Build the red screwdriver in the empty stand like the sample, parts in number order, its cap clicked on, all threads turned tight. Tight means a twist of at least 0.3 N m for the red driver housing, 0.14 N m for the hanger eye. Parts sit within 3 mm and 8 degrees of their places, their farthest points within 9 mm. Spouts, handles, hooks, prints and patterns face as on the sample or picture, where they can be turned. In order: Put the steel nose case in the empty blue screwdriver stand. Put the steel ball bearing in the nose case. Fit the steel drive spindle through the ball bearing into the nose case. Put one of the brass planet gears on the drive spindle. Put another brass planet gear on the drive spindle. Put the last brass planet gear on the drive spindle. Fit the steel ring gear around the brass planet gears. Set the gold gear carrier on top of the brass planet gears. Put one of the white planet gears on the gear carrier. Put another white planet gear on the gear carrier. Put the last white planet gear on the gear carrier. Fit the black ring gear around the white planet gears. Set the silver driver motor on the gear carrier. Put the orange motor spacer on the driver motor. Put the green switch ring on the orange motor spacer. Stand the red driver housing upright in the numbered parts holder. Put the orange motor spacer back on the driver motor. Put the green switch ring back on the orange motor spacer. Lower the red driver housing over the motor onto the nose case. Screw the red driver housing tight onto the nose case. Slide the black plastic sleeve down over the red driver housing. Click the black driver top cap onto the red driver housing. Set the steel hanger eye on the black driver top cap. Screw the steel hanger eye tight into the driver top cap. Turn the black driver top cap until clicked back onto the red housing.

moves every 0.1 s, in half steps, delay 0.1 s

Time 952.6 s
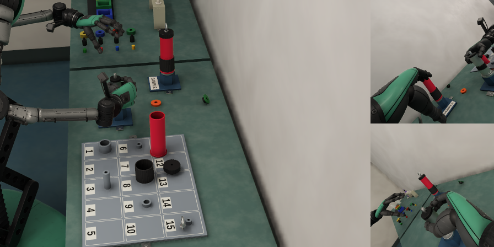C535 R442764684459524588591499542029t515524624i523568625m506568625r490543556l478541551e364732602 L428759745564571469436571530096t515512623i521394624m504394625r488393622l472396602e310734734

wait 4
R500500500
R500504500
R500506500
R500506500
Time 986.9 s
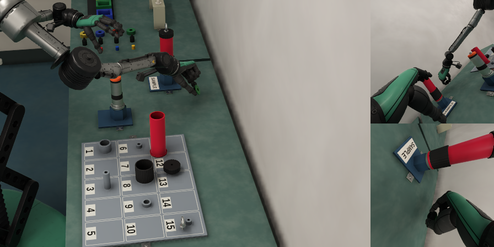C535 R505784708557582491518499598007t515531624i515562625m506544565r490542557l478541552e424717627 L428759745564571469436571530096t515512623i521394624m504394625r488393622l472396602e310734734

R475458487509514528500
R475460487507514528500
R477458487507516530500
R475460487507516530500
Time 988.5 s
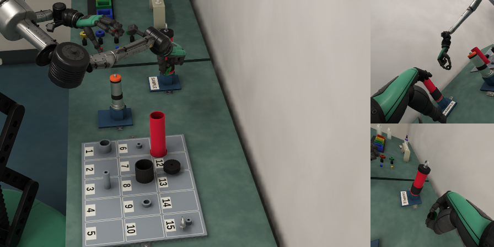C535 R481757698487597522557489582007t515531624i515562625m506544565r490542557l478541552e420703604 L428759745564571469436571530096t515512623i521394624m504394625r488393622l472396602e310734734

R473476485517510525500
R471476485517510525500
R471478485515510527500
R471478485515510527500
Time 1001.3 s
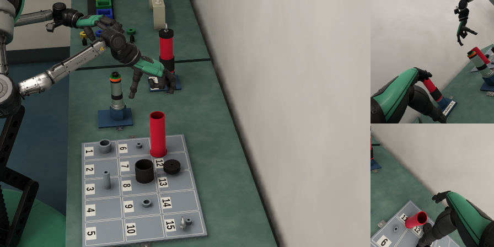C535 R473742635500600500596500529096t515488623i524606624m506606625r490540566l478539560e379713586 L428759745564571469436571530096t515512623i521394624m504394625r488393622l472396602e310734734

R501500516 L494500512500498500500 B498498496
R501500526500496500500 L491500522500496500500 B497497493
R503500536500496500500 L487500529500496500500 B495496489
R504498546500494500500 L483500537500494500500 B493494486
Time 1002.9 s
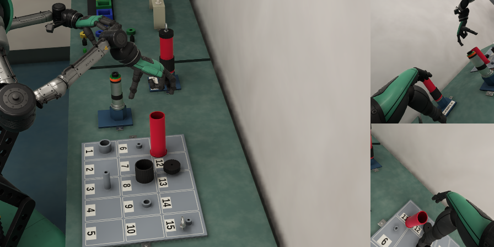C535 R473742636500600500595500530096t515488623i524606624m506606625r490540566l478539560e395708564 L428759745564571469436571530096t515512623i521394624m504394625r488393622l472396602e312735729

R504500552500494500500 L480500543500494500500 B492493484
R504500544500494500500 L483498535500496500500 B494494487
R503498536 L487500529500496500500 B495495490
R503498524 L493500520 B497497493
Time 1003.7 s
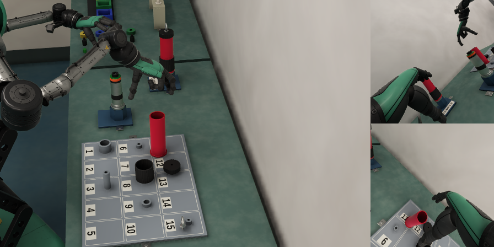C535 R472742635500600500595500530096t515488623i524606624m506606625r490540566l478539560e400702558 L428759745564571469436571530096t515512623i521394624m504394625r488393622l472396602e313734727

hold
hold
hold
hold
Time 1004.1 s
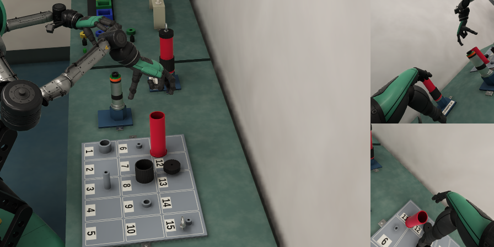C535 R472742635500600500595500530096t515488623i524606624m506606625r490540566l478539560e400702558 L428759745564571469436571530096t515512623i521394624m504394625r488393622l472396602e313734727

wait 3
Re496518508
Re487548519
R500498500e479572533
Re476580543
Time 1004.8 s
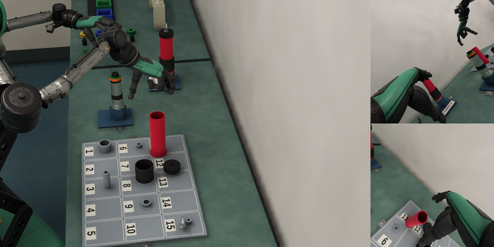C535 R472742635500600500595500530096t515488623i524606624m506606625r490540566l478539560e399706559 L428759745564571469436571530096t515512623i521394624m504394625r488393622l472396602e313734727

Re476578551
R500500500e476576557
Re476572563
Re477566569
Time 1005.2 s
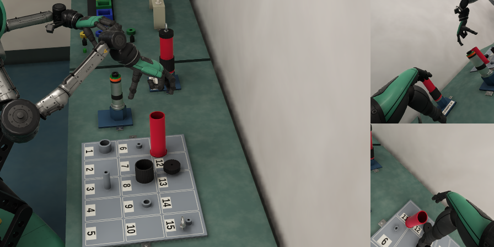C535 R472742635500600501595500530096t515488623i524606624m506606625r490540566l478539560e394722569 L428759745564571469436571530096t515512623i521394624m504394625r488393622l472396602e313734727

R500498500e477558575
Re477552579
Re484536561
hold
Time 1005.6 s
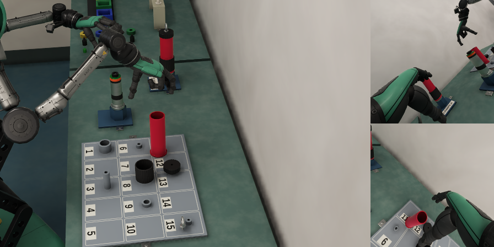C535 R472742635500600501595500530096t515488623i524606624m506606625r490540566l478539560e389735584 L428759745564571469436571530096t515512623i521394624m504394625r488393622l472396602e313734727

hold
hold
R510502500t500504501i500491501m500495500
R518510501t500509501i500486501m500490500
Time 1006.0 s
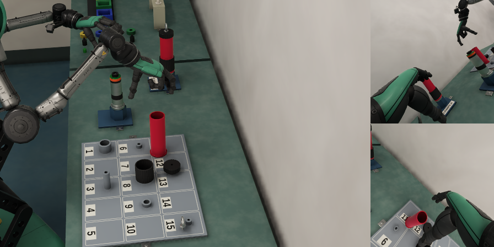C535 R472742635500600500595500530096t515488623i524606624m506606625r490540566l478539560e388737588 L428759745564571469436571530096t515512623i521394624m504394625r488393622l472396602e313734727

R522538501500498498500t500513501i500486501m500488500
R518562501t500513500i500487500m500488500
R510562502t500512500i500494500m500488500
R504544500500500500500t500505500i500495500m500494500
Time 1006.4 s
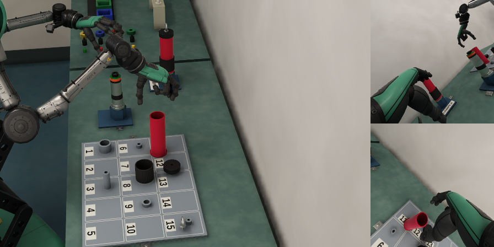C535 R476749635500600500595500531074t515502624i524588625m506593625r490540566l478539560e388737588 L428759745564571469436571530096t515512623i521394624m504394625r488393622l472396602e313734727

R500522500t500506500i500497500m500495500
Rt500503500i500498500m500499500
Rt500508500i500497500m500497500r500500497l501500498
Rt500501500i500499500m500499500r501500500l501500500
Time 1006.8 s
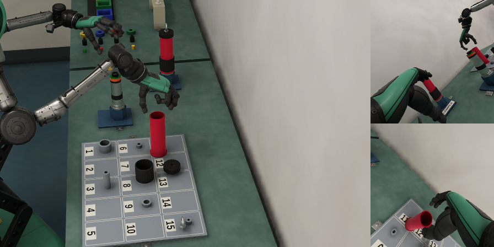C535 R477755635500600500595500531059t515510624i524583625m506585625r490540566l478539560e386738588 L428759745564571469436571530096t515512623i521394624m504394625r488393622l472396602e313734727

Rt500504500i500497500m500497500r500500499l500500499
Rt500498500i500501500m500499500r500500502l500500501
hold
Rr500500501
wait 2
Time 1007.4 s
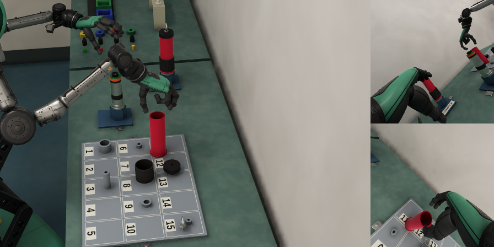C535 R477755635500600500595500531056t515511624i524583625m506583625r490540566l479539560e386738588 L428759745564571469436571530096t515512623i521394624m504394625r488393622l472396602e313734727

R500512500
R500524502
R498534502
R498536502
R498532500
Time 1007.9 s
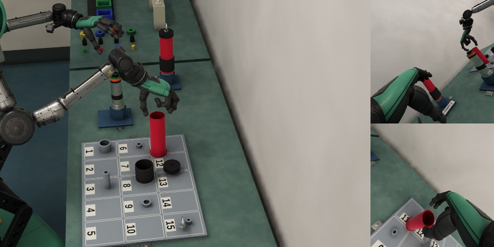C535 R477759636500600500595500531056t515511624i524583625m506583625r490540566l479539560e384739588 L428759745564571469436571530096t515512623i521394624m504394625r488393622l472396602e313734727

R500524500
R500512500
hold
hold
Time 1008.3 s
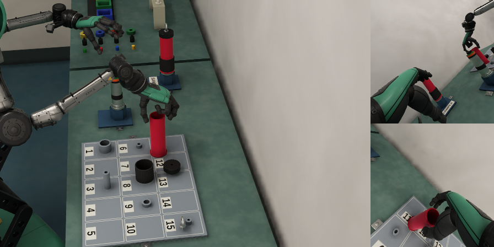C535 R477764636500600500595500531056t515511624i524583625m506583625r490540566l479539560e382739589 L428759745564571469436571530096t515512623i521394624m504394625r488393622l472396602e313734727

hold
Rt500505500i500495500m500495500
hold
Rt500505500i500495500m500495500
Rt500504500i500495500m500495500
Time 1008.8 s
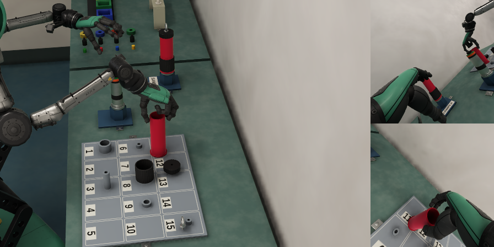C535 R477764636500600500595500531048t515515624i524578625m506578625r490540566l479539560e382739589 L428759745564571469436571530096t515512623i521394624m504394625r488393622l472396602e313734727

Rt500504500i500495500m500495500
Rt500504500i500495500m500495500
Rt500499500i500495500m500500499
Rt500503499i500499499m500498499
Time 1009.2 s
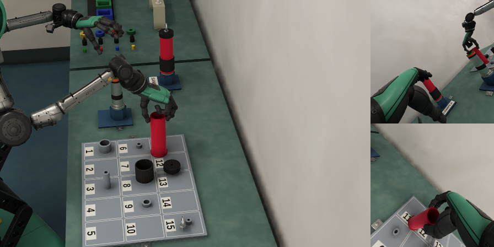C535 R477764636500600500595500531042t515517625i524573626m506574626r490540566l479539560e382739589 L428759745564571469436571530096t515512623i521394624m504394625r488393622l472396602e313734727

Rt501512498i499496499m500495498r500500498l500500498
Rt501520496i499493498m500491498r500500497
Rt501521496i499491499m500490498r500500497l501500497
Ri499490498m500489497r500500497
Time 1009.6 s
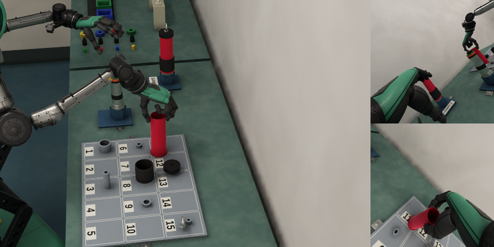C535 R477764636500600500595500531040t515519624i524572625m506574625r490540564l479539558e382739589 L428759745564571469436571530096t515512623i521394624m504394625r488393622l472396602e313734727

Rr500500497l501501498
Rr500500497l500500498
Rr500500497l500500498
R500490500
R500474500r500501497l500501498
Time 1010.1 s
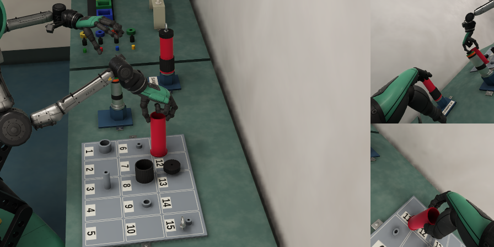C535 R477764636500600500595500531039t515519624i524572625m506574625r490540560l479540555e382739589 L428759745564571469436571530096t515512623i521394624m504394625r488393622l472396602e313734727

R496448506500496500500
R489424516500490500500
R477412533500480500500r499501499l500501498
R466414547500472500500
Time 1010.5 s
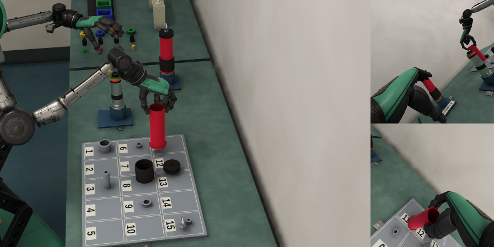C535 R476755637500600500594500534039t515519624i524572625m506574625r491541557l479541553e385738588 L428759745564571469436571530096t515512623i521394624m504394625r488393622l472396602e313734727

R458422560500464502500
R454434564500462502500r500502499
R454442564500460502500
R454448564500460500500
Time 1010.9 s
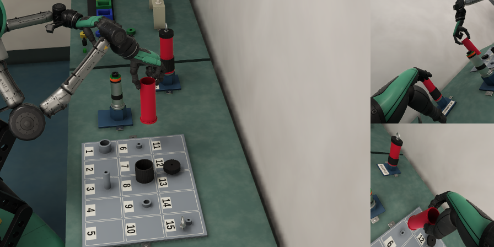C535 R468739648500600500584500554039t515519624i524572625m506574625r490542556l478541551e393735589 L428759745564571469436571530096t515512623i521394624m504394625r488393622l472396602e313734727

R454448566500460500500
R454450566500462502500
R454450564502462502500
R454450564502462502500
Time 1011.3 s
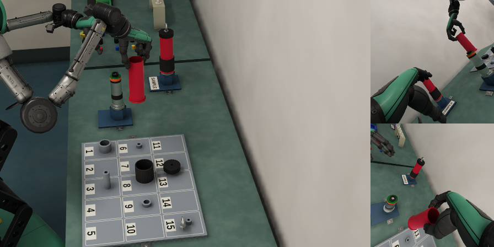C535 R459728662501600499566500575039t515519624i524572625m506574625r490543556l478541551e400732594 L428759745564571469436571530096t515512623i521394624m504394625r488393622l472396602e313734727

R454452564502460500500
R454454566500460500500e541474532
R456464564500462502500e539470527
R458474560500464502500e533474525
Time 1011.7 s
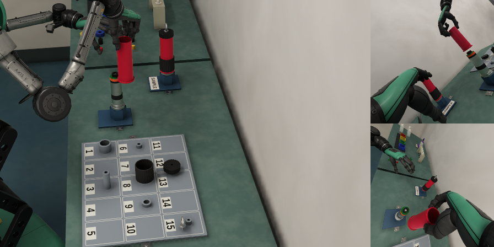C535 R449719675501600500542500591039t515519624i524572625m506574625r490543556l478541551e408728601 L428759745564571469436571530096t515512623i521394624m504394625r488393622l472396602e313734727

R466494549502470502500e522480509
R477516531502482500500e508492490
R490524512502492500500
R496516502
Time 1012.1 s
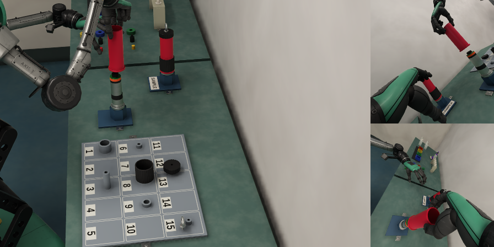C535 R442717685501600499523500597039t515519624i524572625m506574625r490543556l478541551e414723603 L428759745564571469436571530096t515512623i521394624m504394625r488393622l472396602e313734727

hold
hold
hold
hold
hold
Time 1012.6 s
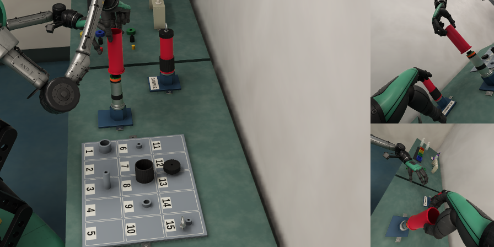C535 R442719685501600500521500598039t515519624i524572625m506574625r490543556l478541551e413724602 L428759745564571469436571530096t515512623i521394624m504394625r488393622l472396602e313734727

R492506498500500498500
R486512499
R488516498500500498500
R496514500500500498500
R500510500
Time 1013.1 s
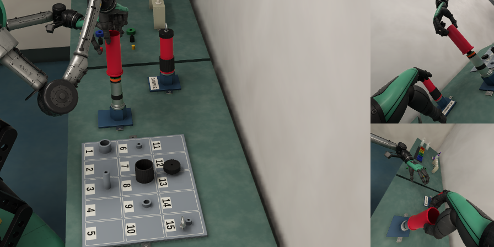C535 R440721685502600500522499598039t515519624i524572625m506574625r490543556l478541551e411725601 L428759745564571469436571530096t515512623i521394624m504394625r488393622l472396602e313734727

hold
hold
hold
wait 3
R498504500
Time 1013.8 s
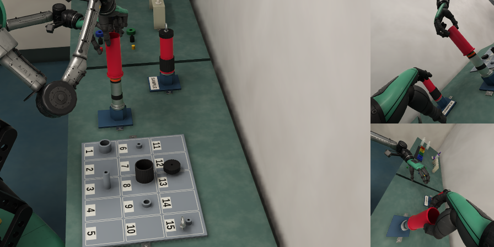C535 R440722685502600500521499598039t515519624i524572625m506574625r490543556l478541551e411725600 L428759745564571469436571530096t515512623i521394624m504394625r488393622l472396602e313734727

R498508500
R498510500
R500510500
hold
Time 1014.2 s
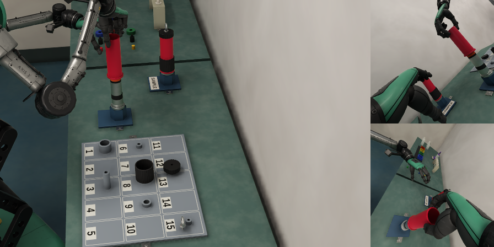C535 R440724685502600500521499598039t515519624i524572625m506574625r490543556l478541551e410726599 L428759745564571469436571530096t515512623i521394624m504394625r488393622l472396602e313734727

hold
hold
R498504500
R498508500
